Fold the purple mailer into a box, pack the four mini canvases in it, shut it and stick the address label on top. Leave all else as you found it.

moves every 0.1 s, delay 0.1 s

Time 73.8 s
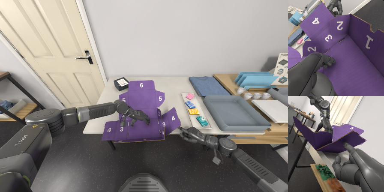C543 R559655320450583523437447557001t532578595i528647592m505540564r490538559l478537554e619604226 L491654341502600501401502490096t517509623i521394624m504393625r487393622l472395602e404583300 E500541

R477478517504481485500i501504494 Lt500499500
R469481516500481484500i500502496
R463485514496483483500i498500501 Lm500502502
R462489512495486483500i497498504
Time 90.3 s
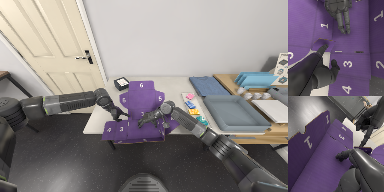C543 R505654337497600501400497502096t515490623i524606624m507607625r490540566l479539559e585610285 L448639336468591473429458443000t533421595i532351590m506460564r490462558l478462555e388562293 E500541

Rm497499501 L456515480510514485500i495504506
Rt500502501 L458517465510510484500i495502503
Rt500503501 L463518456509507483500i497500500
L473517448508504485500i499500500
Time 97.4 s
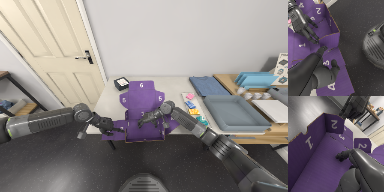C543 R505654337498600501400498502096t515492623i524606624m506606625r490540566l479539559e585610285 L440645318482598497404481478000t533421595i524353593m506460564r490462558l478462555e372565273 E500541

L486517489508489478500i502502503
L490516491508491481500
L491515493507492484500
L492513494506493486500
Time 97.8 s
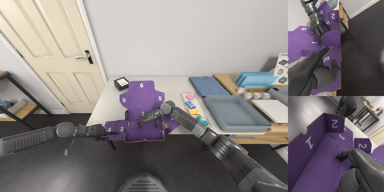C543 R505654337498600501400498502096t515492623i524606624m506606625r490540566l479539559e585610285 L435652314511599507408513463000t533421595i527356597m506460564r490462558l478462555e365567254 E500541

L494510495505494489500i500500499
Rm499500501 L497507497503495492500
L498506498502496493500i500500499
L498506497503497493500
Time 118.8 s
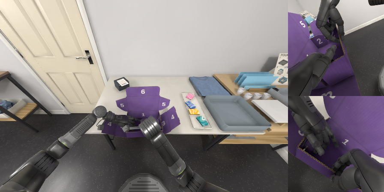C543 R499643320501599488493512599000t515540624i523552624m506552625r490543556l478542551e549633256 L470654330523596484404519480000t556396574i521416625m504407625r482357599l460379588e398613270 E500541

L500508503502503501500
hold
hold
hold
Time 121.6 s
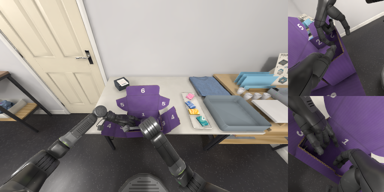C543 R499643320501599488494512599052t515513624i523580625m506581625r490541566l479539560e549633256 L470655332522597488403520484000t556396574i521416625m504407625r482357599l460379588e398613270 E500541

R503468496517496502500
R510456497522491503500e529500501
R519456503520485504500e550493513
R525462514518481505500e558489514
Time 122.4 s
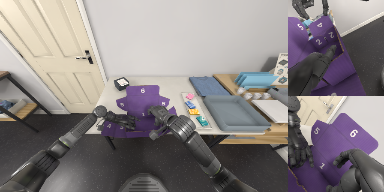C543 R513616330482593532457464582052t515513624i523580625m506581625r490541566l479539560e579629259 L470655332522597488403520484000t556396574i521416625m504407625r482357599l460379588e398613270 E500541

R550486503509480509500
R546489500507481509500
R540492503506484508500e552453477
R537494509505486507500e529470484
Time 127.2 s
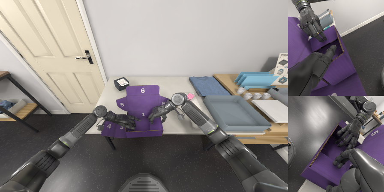C543 R521641339500600501400500495052t515513624i524580625m507581625r490541566l479539560e590609283 L470655332522597488403520484000t556396574i521416625m504407625r482357599l460379588e398613270 E500541

R502507500507500498500t500505500i500496500m500496500
R503513499513499496500i500495500m500495500
R503515498516499496500t500505500m499500500
R502514499516499497500t500504500i500502500m500502500
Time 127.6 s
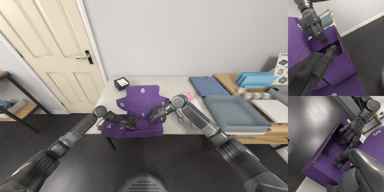C543 R521644339502599510400503494046t515517624i523577625m507578625r490541566l479539560e591610281 L470655332522597488403520484000t556396574i521416625m504407625r482357599l460379588e398613270 E500541

R502512500513500498500t500504500m500503500
R503510500510500498500
R504509500508499499500t500504500
R503507499507499499500t500504500
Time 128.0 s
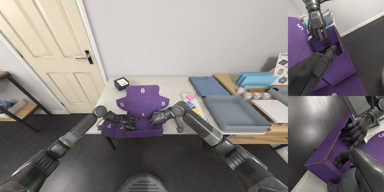C543 R522648339506596529400508495044t515521624i523580625m506580625r490541566l479539560e595612275 L470655332522597487403520484000t556396574i521416625m504407625r482357599l460379588e398613270 E500541

R504505499504500500500r500499500 L500506498497499502500
R505503500501500502500t500499500m500499500 L500505498496499503500
R506502501499500503500t501513497i500492500m500492499r500499498l500500499 L499504498495499503500
R506502501499500503500t503528491i499485498m500485496r500500497l500500497 L500503498495499502500
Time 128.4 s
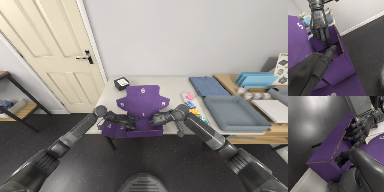C543 R523649339505593535400507494042t515523624i523580625m506580625r490541566l479539560e597613272 L470655331521597486403518483000t555396574i521416625m504407625r482357599l460379588e398612271 E500541

R507502501499501504500t504537485i498481496m499482494l501500497 L500503498495499502500
R505501500499501504500t504536485i499486497m499488496r500500497 L500502498495499503500m501499500
R504500501499501505500t505538483i499490498m500490498r500500497l501501497 L500502498495499502500
R504499501i500493499m500494499r500500497
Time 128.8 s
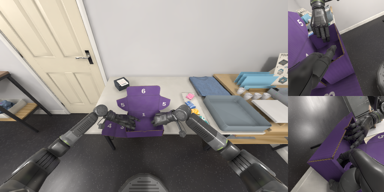C543 R524650339502594535400505494021t515529623i522565623m506563621r490545565l479539557e598613270 L469654331518597482403515481000t555396574i521416625m504407625r482357599l460379588e398612272 E500541

R504499501500501502500
R502499500500501499500m500493498r500500497l500500498
R501499501500501497500t505536484i499492498m500492497r500499496l500500498
R501498501500501497500i499491497l500500498
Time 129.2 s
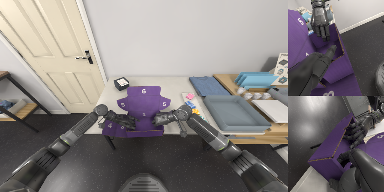C543 R525649339503594535400505494020t515530623i523566624m506565622r489547565l479540554e599612270 L469654330518597481403514480000t555396574i521416625m504406625r482357599l460379588e398612272 E500541

R501498500500500496500t504534484m499490496l500501498
R501498500500500495500i499490497
R501498500500501495500
R501498501500501494500 Lm499501500
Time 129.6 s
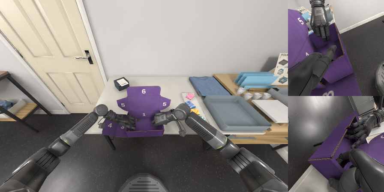C543 R526649339509593535401512494020t516531623i523568624m506566622r489547562l479541552e598612272 L469654330518597481403514480000t555396574i521416625m504406625r482357599l460379588e398612272 E500541

R501498500500501494500t503533484r500499498l499501499
R501499500501501494500 Lm499502501
Rt502529487i500491498m500491498 Lm499503501
Rt501523491i500495500m500494499 Lm499504502
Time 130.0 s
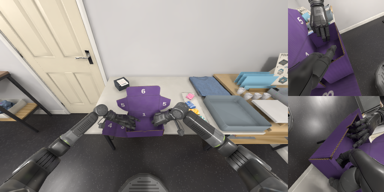C543 R526648339516592535402519495018t516533623i523567624m505565621r489546560l478542551e596611274 L469654330518596481403514480000t555396574i521416625m504406625r482357599l460379588e398612272 E500541

Rr500499499
Rt500521491i500496499 Lm499504501
R500499500500500499500 Lm500500499
Rr500499499 Lm500499498
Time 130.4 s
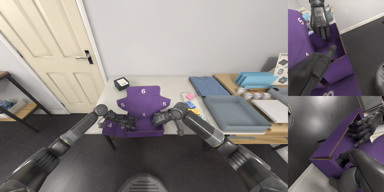C543 R526648339517592536402520495018t516533623i523567624m506565622r489546560l478542550e596611274 L469654330519596480403515480000t556396574i521416625m504407626r482357599l460379588e398612272 E500541

Rt500511496i500498500m500497499 Lm500499497
Rt500501500i500500501m500500501r500500501
Rt500499500i500501500m500501500 Lm500501500
Rt500499500i500502500m500502500 Lm500500502
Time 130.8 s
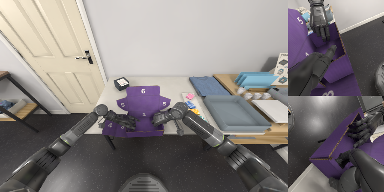C543 R526648339517592536402520495020t516532624i523568624m506565622r489546560l478542550e596611275 L469654330518596480403514480000t556396574i521416625m504406623r482357599l460379588e398612272 E500541

Rt500498500i500502500m500503500
Rt500498500i500503500m500503500r500500499 Lm500500501
Rt500497500i500503500m500503500
Rm500501500
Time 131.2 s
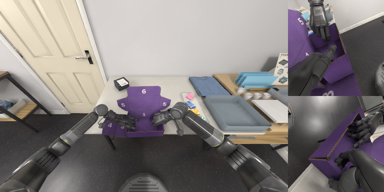C543 R526648339517592536402520495026t516530624i524572624m506568622r489546560l478542550e596611275 L469654330518596481403514481000t555396574i521416625m504406625r482357599l460379588e398612272 E500541

Rm500499500
Ri499500500
R500501500500500501500
R499504500500500504500m500498500
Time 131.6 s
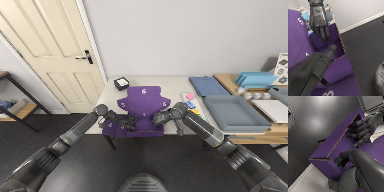C543 R526648339517592536402520495028t516528624i523573624m506569622r489546559l478542550e596611275 L469654330518596481403514481000t555396574i521416625m504406625r482357599l460379588e398612272 E500541

R498506500499500506500i500499500
R497506500499500507500
R497504500500500506500i501497500
Ri500496500
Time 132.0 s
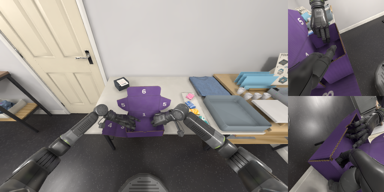C543 R525651339509593535401512495029t516526624i523572624m506568622r489546559l478542550e597612273 L469654330518596480403514481000t556396574i521416625m504406625r482357599l460379588e398612272 E500541

Rt500503499i500496500
hold
Rt501504499i500497500
Ri500497500
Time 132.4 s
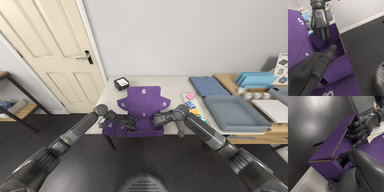C543 R524651339508593535401510495028t516525624i523570624m506567622r489546559l478542550e597613272 L469654330518596480403514481000t556396574i521416625m504406625r482357599l460379588e398612272 E500541

R500500499500500501500t499498501i501503501m501501504r501494507l501497509
R501499499500500502500
R502499500500500503500m501499502
R503500501499500503500m500495500
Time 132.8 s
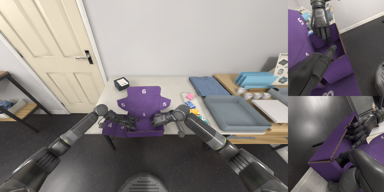C543 R524650339506593535401508494033t515523625i524572625m506568626r490541565l479539558e597613271 L469654330518596480403514481000t556396574i521416625m504406625r482357599l460379588e398612272 E500541

R504501501499500504500m500494500
R505501501499501504500m500495500
R505501501499501504500t501510498i499496499m500497498
R506501501500500504500t502525493i499488497m499492495r500500498l500501498
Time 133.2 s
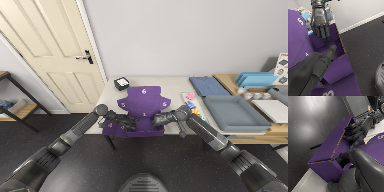C543 R524650339501594535400503494031t515522625i524572625m507563626r490541566l479539559e598613270 L469654330518596480403514481000t556396574i521416625m504406625r482357599l460379588e399612272 E500541

R506500501500500502500t504538485i498482495m499486492r500500497l501500497
R504500501500501498500t505539483i498484495m499487493r500500497l501501497
R503499501500501496500t505539483m499486494r500500497l501501497
R502498501500501495500
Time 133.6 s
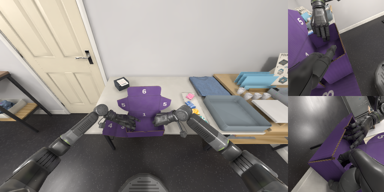C543 R525650339502594535400505494017t515528624i522560623m506559622r490544565l479539556e599613270 L469654330517597480403514481000t556396574i521416625m504406625r482357599l460379588e398612272 E500541

R501498501500501495500i499492498r500500497l500500498
R501497501500501495500t504535484r500500497l500500498
R500497501501501495500r500500498l500500498
R499497500501501495500r500500498l500501498
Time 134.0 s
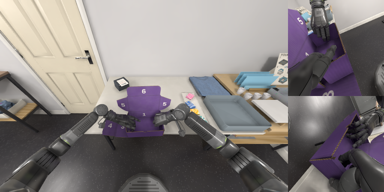C543 R526650339511593535401514494009t515532623i522557622m505556622r489546563l479540554e598612272 L469654330518596480403514481000t556396574i521416625m504406625r482357599l460379588e398612272 E500541

R499497499500500495500t503531485r500500498l500501498 Lm500501501
R499497500500500496500t503534484i499492497m500487495
R498497500501501497500
Ri500492498l500501499 L499504498499500501500m499501501
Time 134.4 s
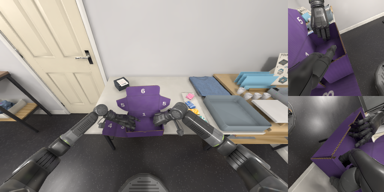C543 R526649339518592535403522494004t516536623i522555622m505554622r489547562l479541552e596611275 L469654330518596480403514480000t556396574i521416625m504407625r482357599l460379588e398612272 E500541

R499499499500500500500m499487493
Rm499487493r500499498
R499499500
R499500500500501498500
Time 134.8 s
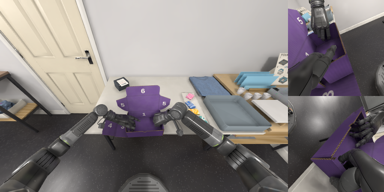C543 R526649339519591536403523494004t515535623i523555622m501553622r489546561l478542551e596611275 L469654330518596481403515480000t556396574i521416625m504406625r482357599l460379588e398612271 E500541

R498501500500501495500 L500504499
R498503500501501493500 L501504499
R498504500501501492500 L503504499
R498505500500501492500t502533484m504486493r500499499 L504503499
